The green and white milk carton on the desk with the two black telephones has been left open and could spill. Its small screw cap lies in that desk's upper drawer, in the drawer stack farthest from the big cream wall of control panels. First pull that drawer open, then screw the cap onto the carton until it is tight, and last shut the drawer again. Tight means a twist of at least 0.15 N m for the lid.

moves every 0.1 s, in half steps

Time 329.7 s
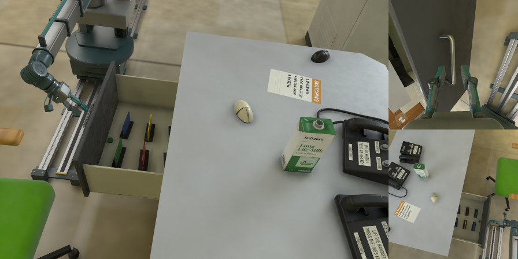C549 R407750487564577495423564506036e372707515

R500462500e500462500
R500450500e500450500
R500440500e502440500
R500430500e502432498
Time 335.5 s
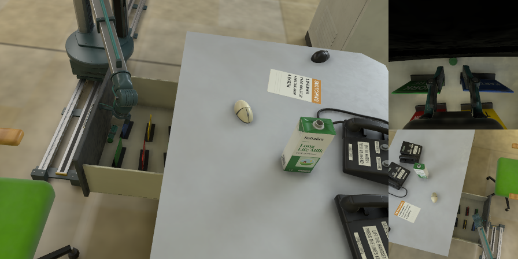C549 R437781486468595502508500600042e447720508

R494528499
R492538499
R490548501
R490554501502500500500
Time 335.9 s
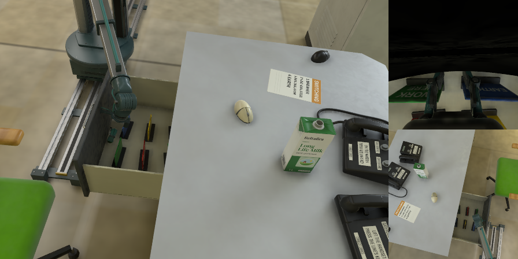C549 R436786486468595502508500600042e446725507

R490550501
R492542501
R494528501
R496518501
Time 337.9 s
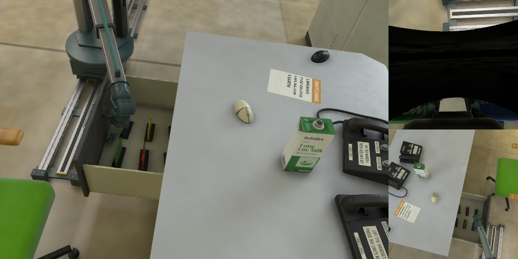C549 R434793486467595503508500600026e445731507

R500456500e500456500
R500446500e500446500
R500436500e500436502
R500430500e500432502
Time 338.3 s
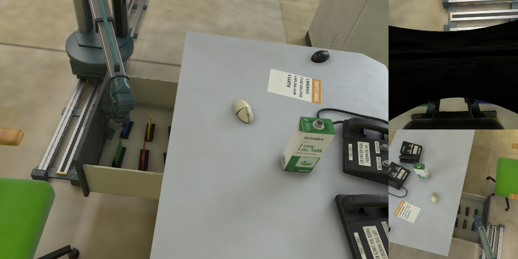C549 R434785486467595503508500600026e445723507

R500432500e500432502
R500438500e500438500
R500438500e500438500
R500440500e500440500
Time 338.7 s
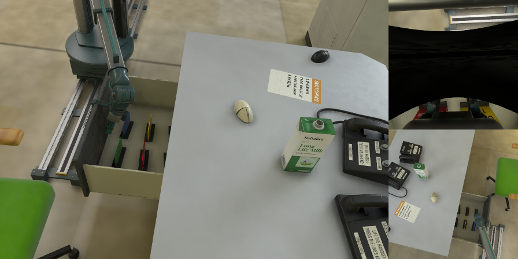C549 R434774486467595503508500600026e445712507

R500438500e500438502
R500440500e500440500
R500440500e500440500
R500440500e500440500
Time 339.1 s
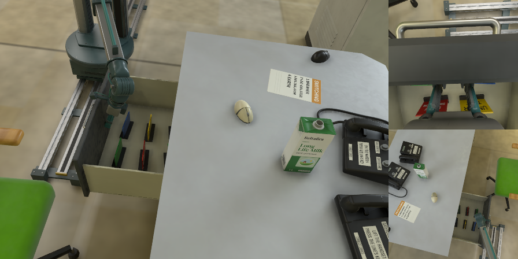C549 R434764486467595503508500600026e445702507

R500440500e500440500
R500442500e500442500
R500442500e500442500
R500444500e500444500
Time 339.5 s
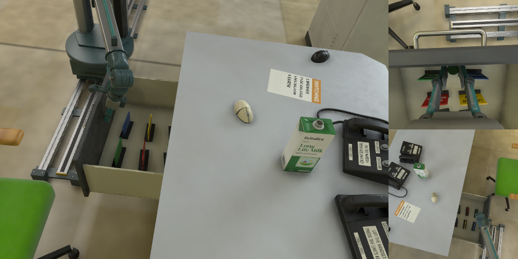C549 R434754486467595503508500600026e445693507

R500444500e500444500
R500444500e500444500
R500444500e500444500
R500444500e500444500
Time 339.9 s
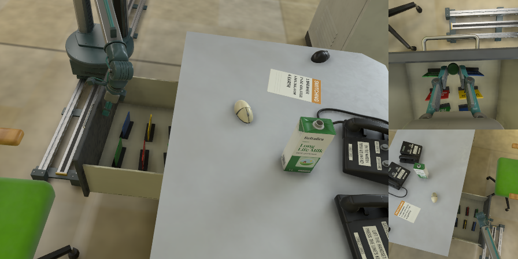C549 R434745486467595503508500600026e445683507

R500446500e500444500
R500446500e500444500
R500448500e500448500
R500456500e500454500
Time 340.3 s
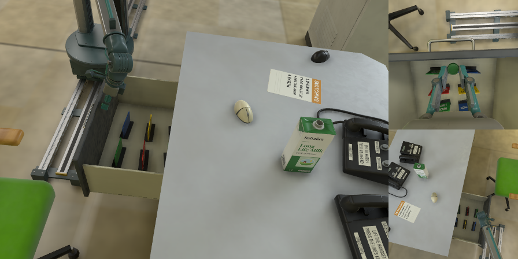C549 R434736486467595503508500600026e445674507

R500468500
R500480500
Re500490500
hold
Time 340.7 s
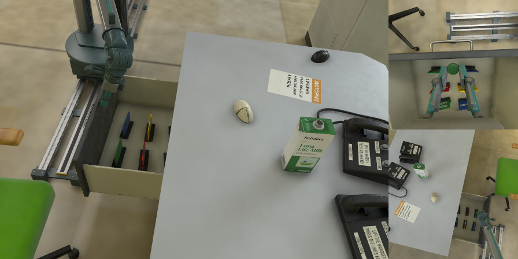C549 R434732486467595503508500600026e445670507

hold
hold
hold
R502488500500498500500
R502474498500492500500
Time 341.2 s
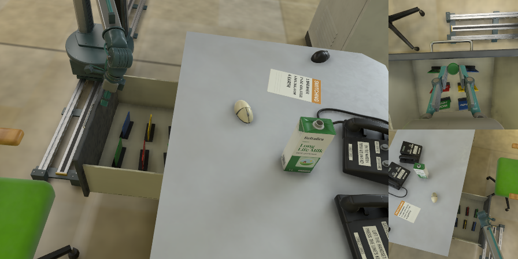C549 R434732486467595503508500600026e445670507

R504452499500478500500
R506430499500460500500
R506410499500438500500
R505394497500418500500
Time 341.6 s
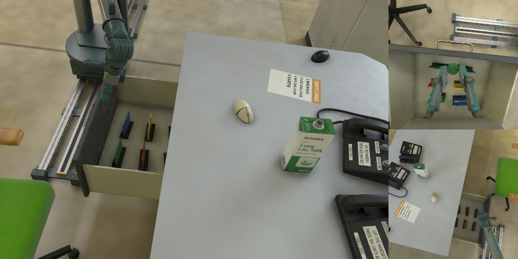C549 R435724486467595499494499600026e445661510

R503388496498404500500
R503386494498398500500
R504388486500396500500
R505390477500394500500
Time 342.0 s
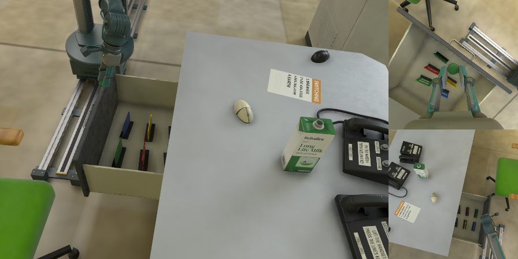C549 R436704485475595480439500579026e442644519

R507394465500394500500
R510396457500394500500
R511398451500394500500
R512400447498392500500
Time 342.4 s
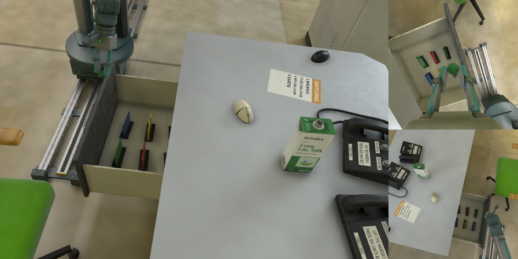C549 R437686479490595470405500531026e435629520

R512400445498392500500
R512400445498392500500
R514398445500394500500
R514400445500394500500
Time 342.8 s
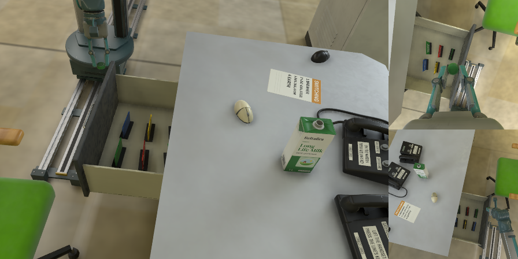C549 R440670470509595469404500471026e428615512

R512402443500394500500
R513406439498392500500
R514410433498392500500
R514414429500394500500
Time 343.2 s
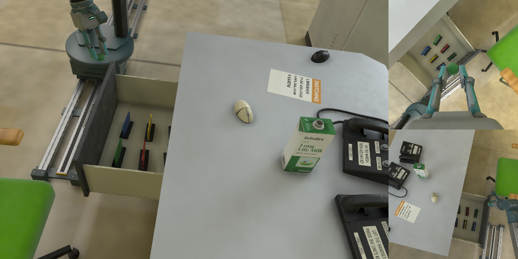C549 R442654460525595479437500422026e422601496

R516424432500402500500
R513434437500412500500
R509452453500432498500
R507464467500452498500
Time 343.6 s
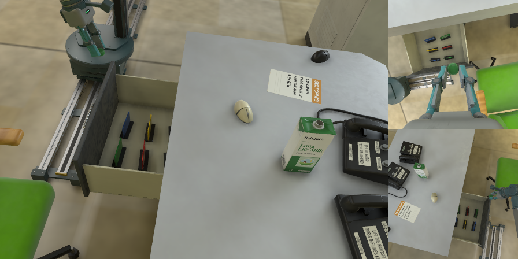C549 R444643450532595494483500401026e421590478

R503480482500474500500
R503492492500488500500
R500498498
hold
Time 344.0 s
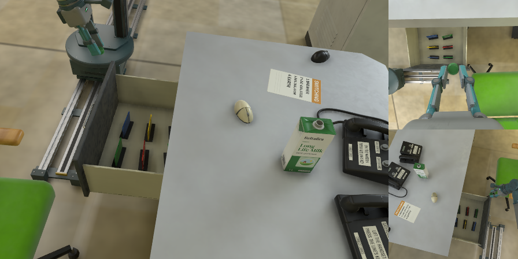C549 R444641448532595498495500400026e421588473

hold
hold
B503500502
B508500505
B514500510
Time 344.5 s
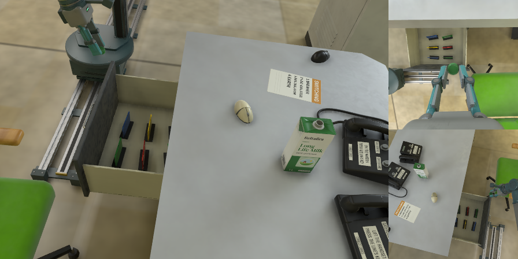C549 R446640447533595498496500400026e422588472

B520500514
B526500518
B532499522
B538498525
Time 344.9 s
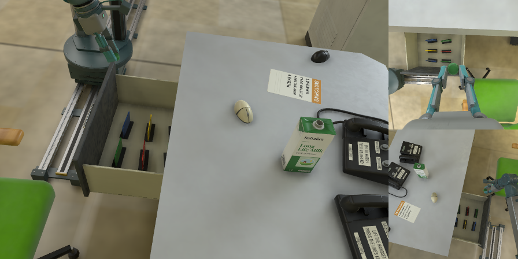C549 R458640440532595500501500400026e433588464

B543498528
B547497532
B552495535
B557493538
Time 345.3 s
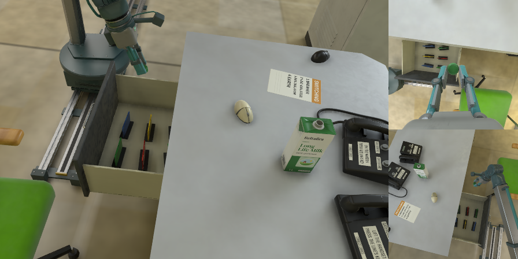C549 R480640429532595503510500400026e453588451

B561491540
B564488542
B566486544
B568484546
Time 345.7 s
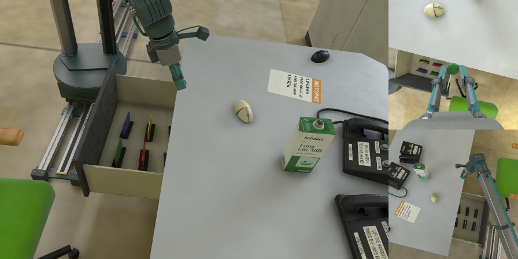C549 R508640417532595507522500402026e479588435

B570481547
B571477547
B571474548
B570473548
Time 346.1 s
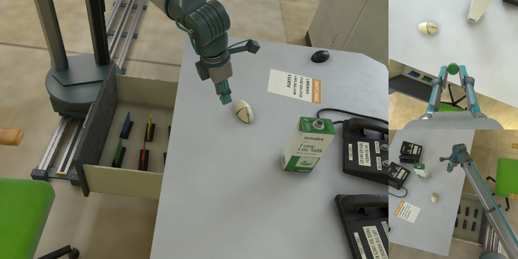C549 R537641406530595511535500407026e505588420

B568471548
B566468547
B563466546
B560465545
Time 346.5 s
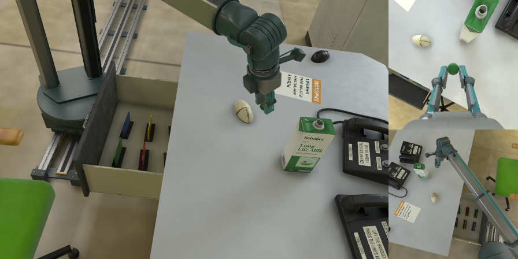C549 R562641401528595516548500412026e529588410

B557466543
B553466541
B548465539
B543467537
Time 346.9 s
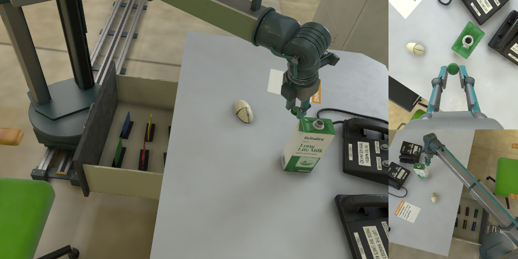C549 R582641399526595519559500419026e548588404

B539469534
B534471530
B530473527
B525477524
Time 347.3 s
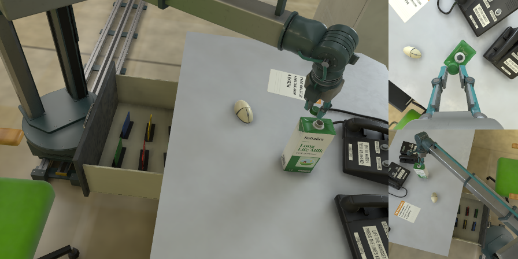C549 R594641400524595521566500425026e560588402

B521480520
B516484516
B512487512
B507492508
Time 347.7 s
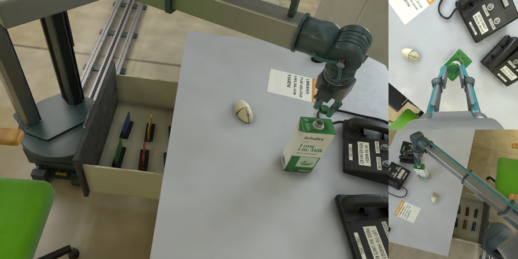C549 R601641402523595523570500428026e566588402

hold
hold
hold
hold
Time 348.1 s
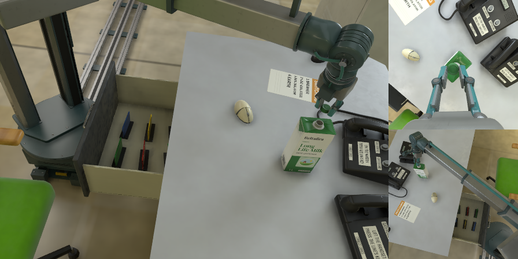C549 R601641402523595523570500429026e567588402

hold
hold
R500506498
R499512496
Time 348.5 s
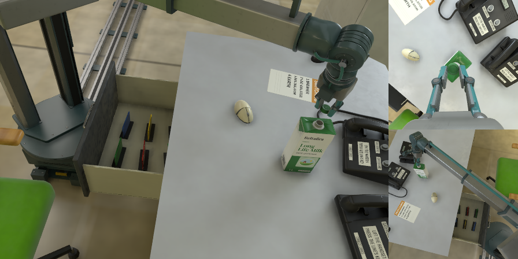C549 R601641402523595523570500429026e567588402

R499524492
R499532490
R500538488
R499540490
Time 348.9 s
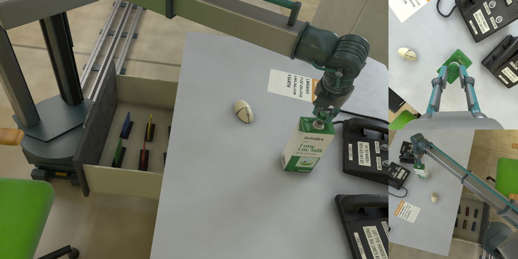C549 R601646400523595523570500429026e567593401

R499534492
R499528496
R498520498
R500516498
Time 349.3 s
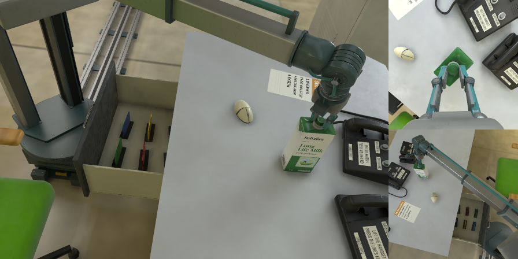C549 R601651400523595523570500429026e567597400

R500510498
R500506500
R500504500
hold
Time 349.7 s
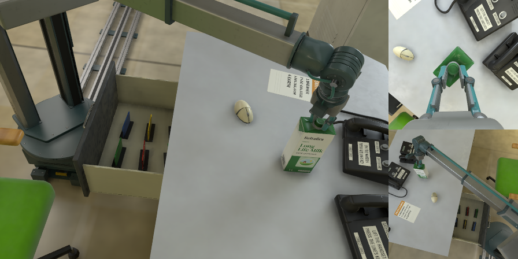C549 R601652400523595523570500429026e566598400

hold
R502502500500500500514
hold
hold
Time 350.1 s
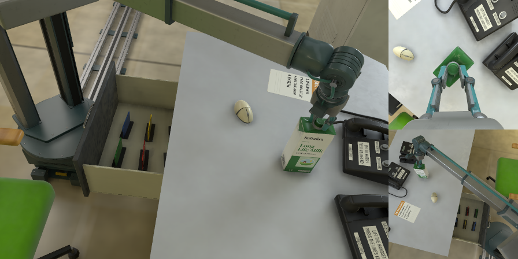C549 R601652400523594523570500429030e566598400

hold
hold
hold
R500500500498498502500
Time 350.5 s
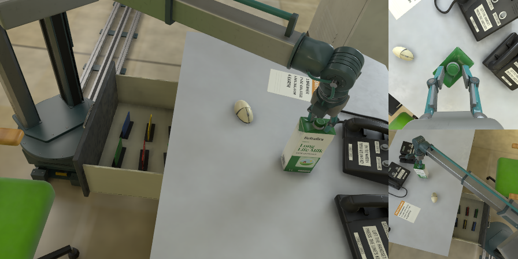C549 R601652400523595523570500429041e567599400

R500500500493484505500
R504500503486464510500
R505502505475438517500
R507502505467418521500
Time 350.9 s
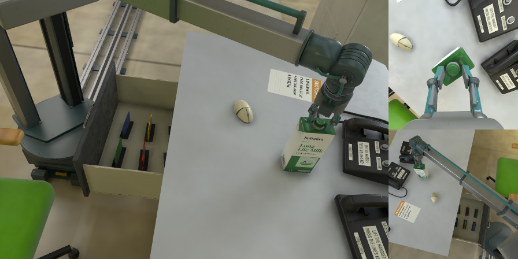C549 R602652400513597518584499446041e571597402

R507504507461404519500
R505504507460402514500
R503504507471412508500
R502502502483430504460
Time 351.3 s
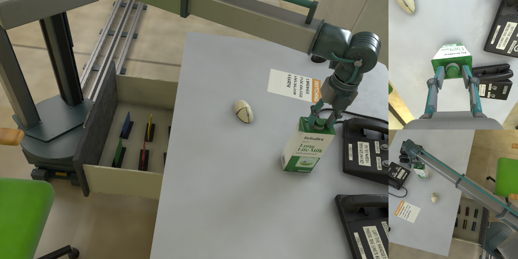C549 R602653401501600501600500496041e580596411

R500500500494456501500
hold
hold
hold
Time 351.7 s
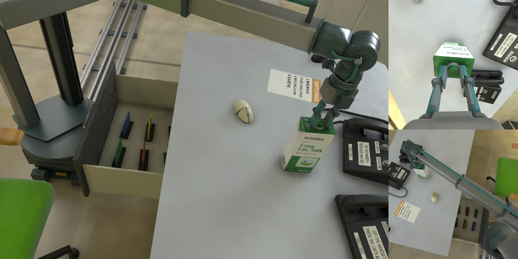C549 R602653401500600500600500510027e580596413

hold
hold
hold
R500502500500518500500
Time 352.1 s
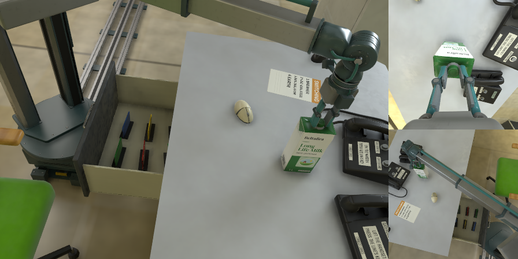C549 R602653401500600500600500509026e580596413

R500508500500552500500
R500514500500582500500
R502520500500600500500
R502524500500608500500
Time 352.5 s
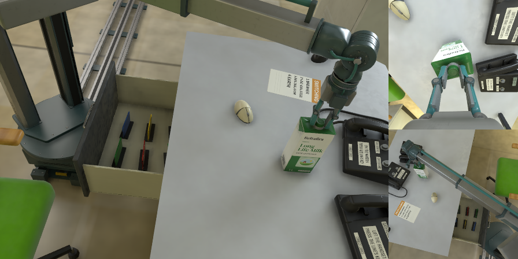C549 R602653401500600500594499467026e580597413

R502526500502610500500
R502526500502612500500
R502526500502612500500
R502528500502612502500
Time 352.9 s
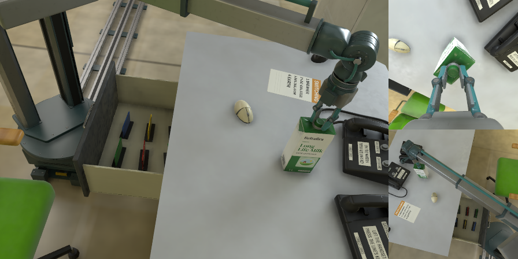C549 R602653401500600500557499418026e580597412

R502528500502610500500
R502528500502610500500
R502528500500612500500
R502526500502612500500
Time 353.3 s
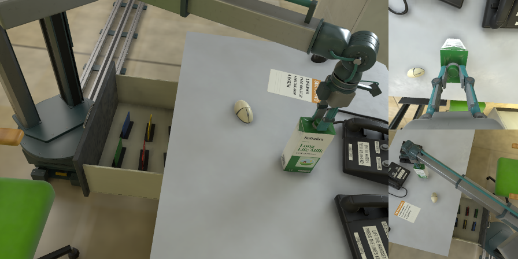C549 R602653401500600500499500400026e580597412

R502526500502612500500
R502526500502610500500
R502526500500610500500
R502526500500612500500
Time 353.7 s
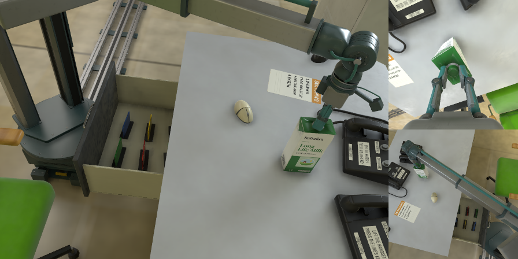C549 R602653401500600500441500419026e580597412

R502526500502612500500
R502526500502612500500
R502526500502612500500
R502526500500612500500
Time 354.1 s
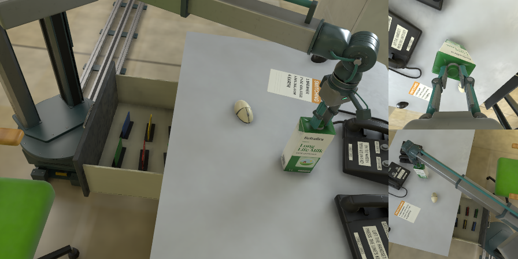C549 R602653401500600500405500469026e580597412

R502526500500610500500
R502526500500610500500
R502528500500610500500
R502528500500612500500
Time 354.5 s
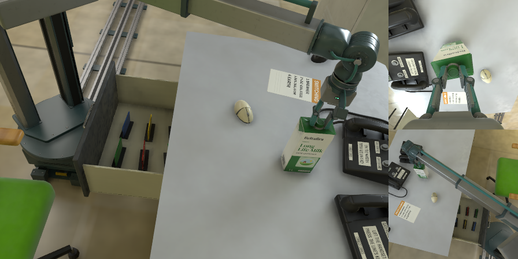C549 R602653401500600500403500522026e581597412

R502528500500612500500
R502528500500612500500
R502528500500610500500
R502528500500606500500
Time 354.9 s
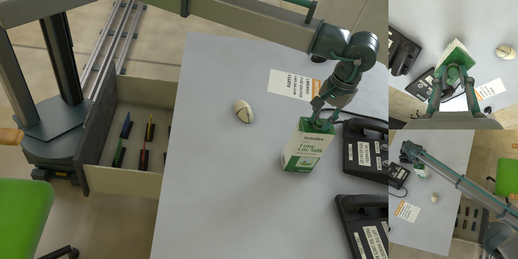C549 R602653401500600500434500575026e581598412

R502528500500596500500
R502528500500582500500
R502530500500568500500
R502530500500554500500
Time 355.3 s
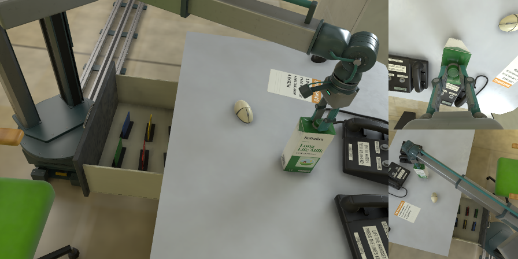C549 R602653401500600500480500598026e580598412

R502530500500544500500
R502530500500534500500
R502530500500524500500
hold
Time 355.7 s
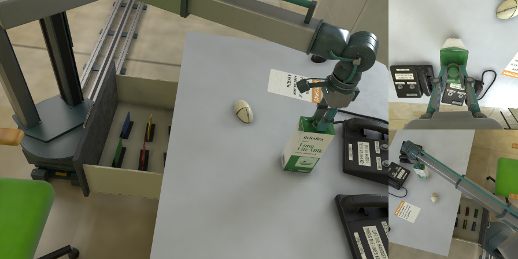C549 R602654401500600499496501600026e580598413

hold
hold
R504506499500500500500
R502506500
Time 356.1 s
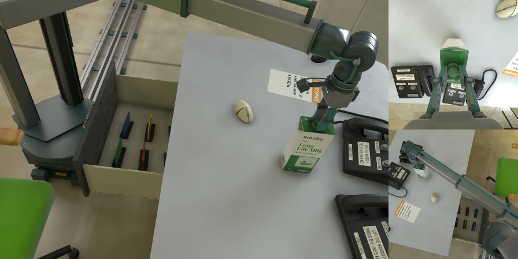C549 R602654401500600499498501600026e580598413

R500506500502502500500
R498508502
R498508500502502500516
hold
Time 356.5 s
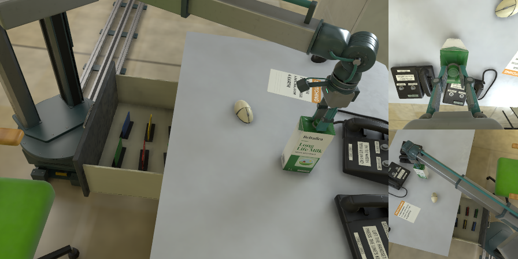C549 R602654401500600500499500600027e580597413

hold
R500504500
hold
hold
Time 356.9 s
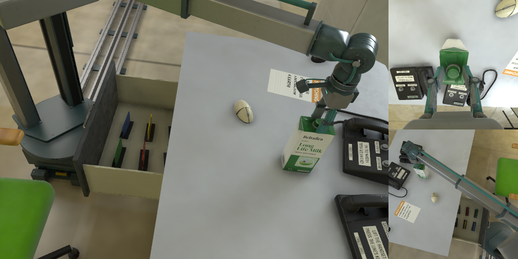C549 R602654401500600500499500600043e580598413

R500500500
R500494500
R500484500
R500468500
R500454500
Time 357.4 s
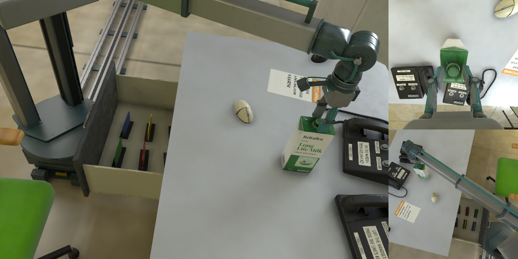C549 R602652401500600500499500600043e580596413

R500444500
R500442500
R500452500
R500464500
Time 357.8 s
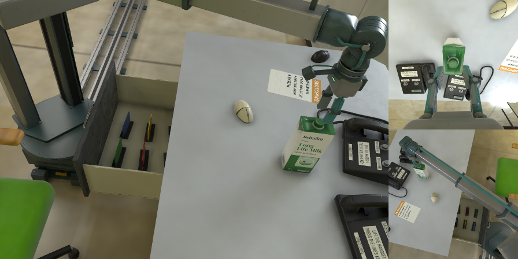C549 R602643401500600500499500600042e580588413

hold
R500492500
hold
hold
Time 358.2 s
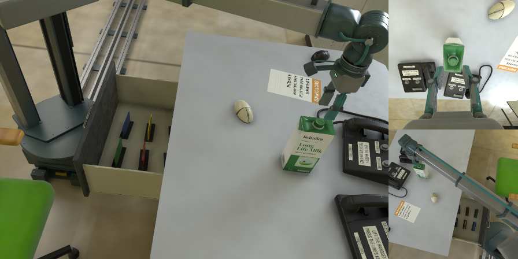C549 R602641401500600500499500600042e580586413

hold
B498502498
B492509490
B483518479
B474528469
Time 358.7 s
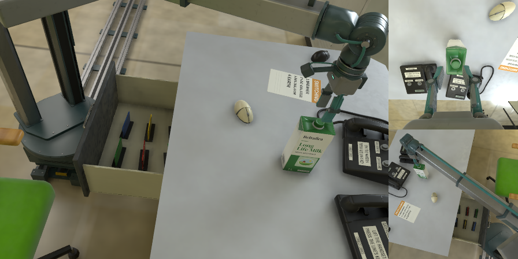C549 R598641399500600500502500600042e577586411

B466535461
B459540454
B454542449
B451542447
